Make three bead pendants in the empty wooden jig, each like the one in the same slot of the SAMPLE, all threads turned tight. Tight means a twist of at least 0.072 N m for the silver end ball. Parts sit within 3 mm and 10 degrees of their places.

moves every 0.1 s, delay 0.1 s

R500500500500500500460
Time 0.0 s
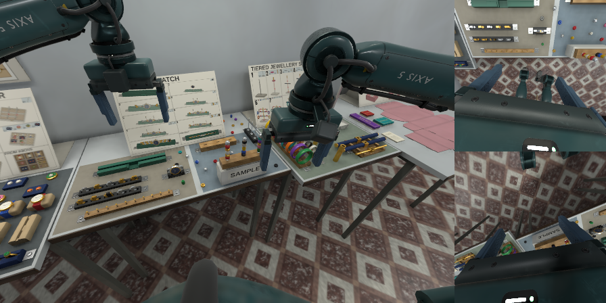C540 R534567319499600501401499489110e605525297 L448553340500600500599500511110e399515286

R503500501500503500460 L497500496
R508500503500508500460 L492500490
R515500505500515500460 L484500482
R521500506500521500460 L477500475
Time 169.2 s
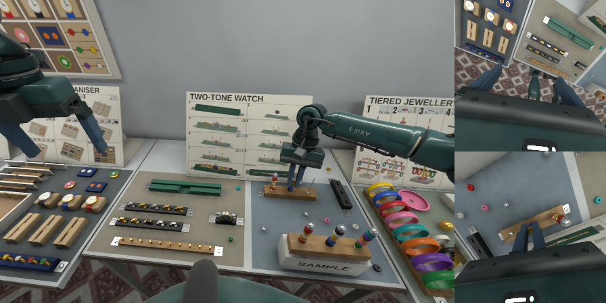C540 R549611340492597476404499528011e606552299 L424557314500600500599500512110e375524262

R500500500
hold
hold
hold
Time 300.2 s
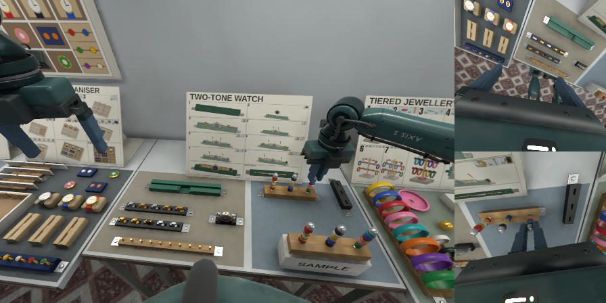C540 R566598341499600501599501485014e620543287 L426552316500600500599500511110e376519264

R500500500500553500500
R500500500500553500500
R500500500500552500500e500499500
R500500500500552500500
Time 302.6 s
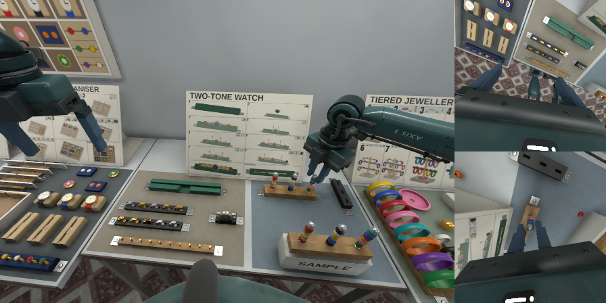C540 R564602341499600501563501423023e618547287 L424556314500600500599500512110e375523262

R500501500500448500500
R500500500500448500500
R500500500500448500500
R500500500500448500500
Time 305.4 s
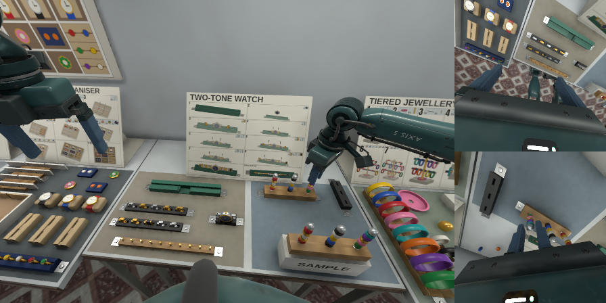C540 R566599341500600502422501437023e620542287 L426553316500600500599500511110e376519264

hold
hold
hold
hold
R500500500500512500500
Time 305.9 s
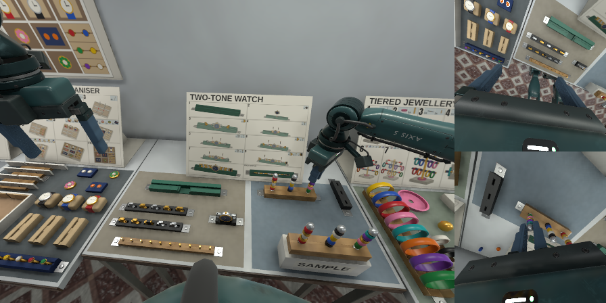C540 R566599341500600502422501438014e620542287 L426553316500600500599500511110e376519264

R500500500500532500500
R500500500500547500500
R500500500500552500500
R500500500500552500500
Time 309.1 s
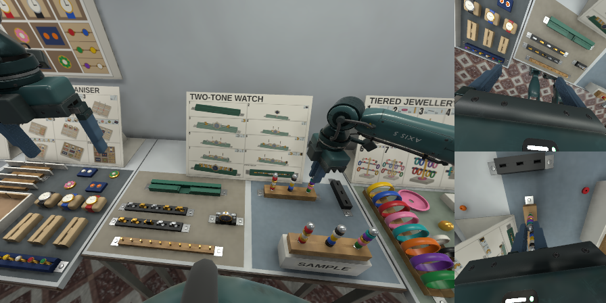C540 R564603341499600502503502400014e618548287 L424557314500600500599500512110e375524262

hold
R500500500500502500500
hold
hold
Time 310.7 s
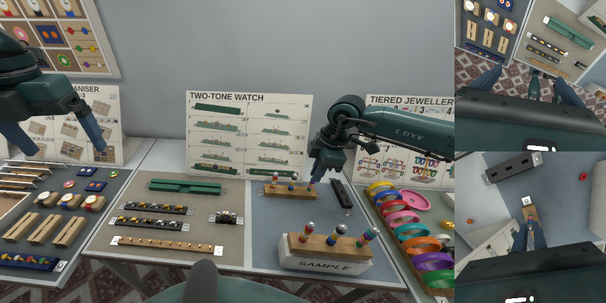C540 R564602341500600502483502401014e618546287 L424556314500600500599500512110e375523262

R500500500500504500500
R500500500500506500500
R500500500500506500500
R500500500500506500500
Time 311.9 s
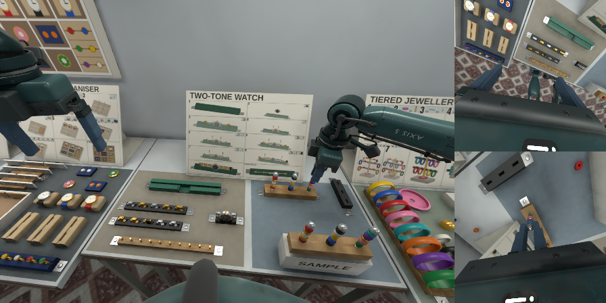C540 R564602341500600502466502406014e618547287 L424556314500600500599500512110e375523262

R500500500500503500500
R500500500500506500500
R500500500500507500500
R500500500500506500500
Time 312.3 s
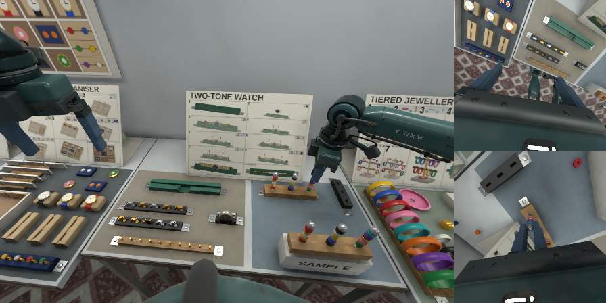C540 R564602341500600502460502408014e618547287 L424556314500600500599500512110e375523262

R500500500500506500500
R500500500499505500500
R500500500499505500500
R500500500500504500500
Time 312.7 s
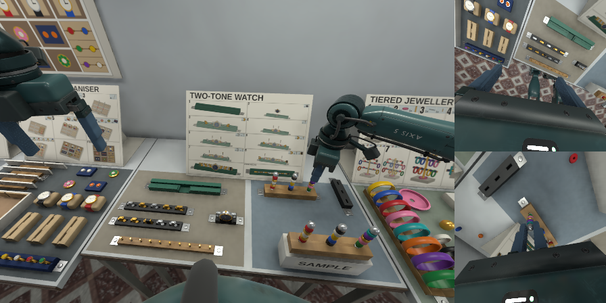C540 R564602341500600501453501412014e618547287 L424556314500600500599500512110e375523262

R500500500500503500500
R500500500500503500500
hold
hold
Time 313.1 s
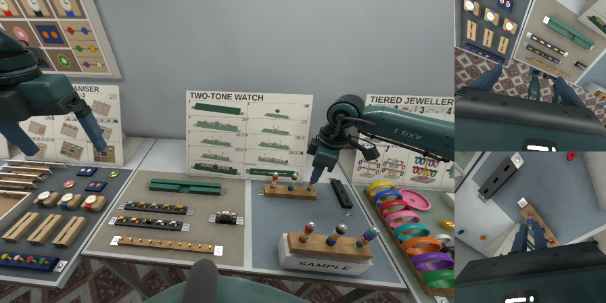C540 R564602341500600501450501413014e618547287 L424556314500600500599500512110e375523262

R500500500500500500515
hold
hold
hold
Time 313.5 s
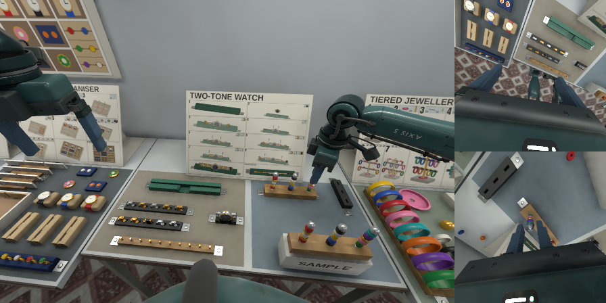C540 R564602341500600501450501413029e618547287 L424556314500600500599500512110e375523262

R500498500
R500490500
R500480500500498500500
R500466500500495500500
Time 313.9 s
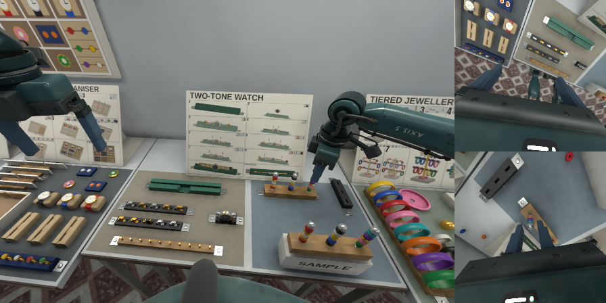C540 R564597341500600501451501413029e618546287 L424556314500600500599500512110e375523262

R500455499500492500500
R498449494500487500500
R496450487500482500540
R491459474500478500540
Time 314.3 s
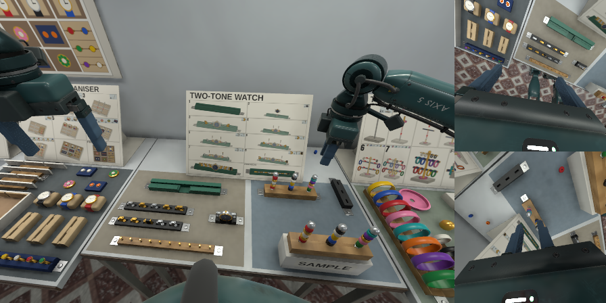C540 R563576338500600502469501405034e618540288 L424556314500600500599500512110e375523262

R487470461500475500536
R484484452500473500500e508491488
R483495449499473500500e509496488
R484500450499476500500e506499491
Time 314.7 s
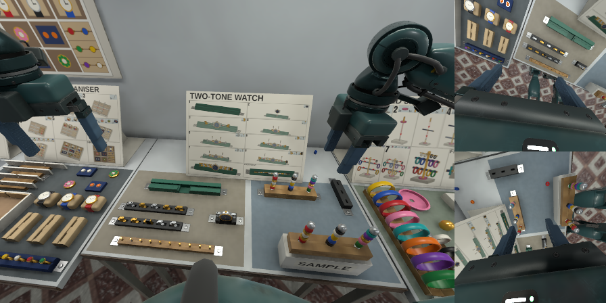C540 R557568318500600502508502400070e621537283 L424556314500600500599500512110e375523262

R485501455499482500500e503499495
R488500465499490501500e502497496
R492501476499496501500
R496501488
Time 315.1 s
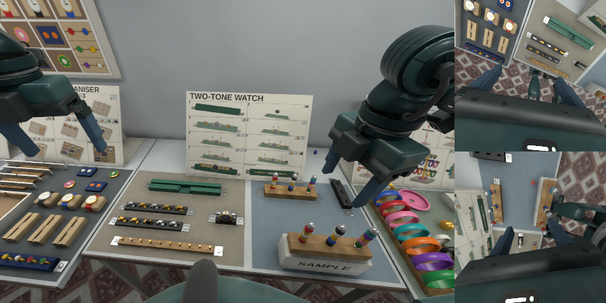C540 R552568302499600502526502403070e622536281 L424556314500600500599500512110e375524262

hold
hold
hold
hold
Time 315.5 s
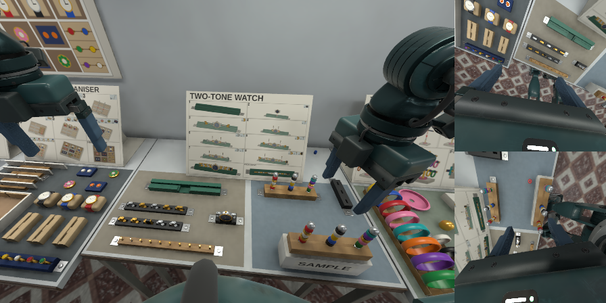C540 R552568302499600501526501403070e622536281 L424556314500600500599500512110e375523262

hold
hold
hold
hold
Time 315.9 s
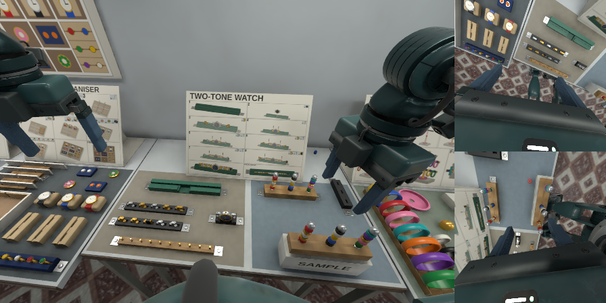C540 R552568302499600501526501403070e622536281 L424556314500600500599500512110e375523262

hold
hold
hold
hold
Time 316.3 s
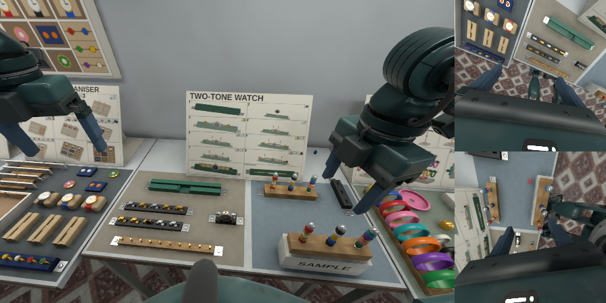C540 R552568302499600501526501403070e622536281 L424556314500600500599500512110e375523262

done
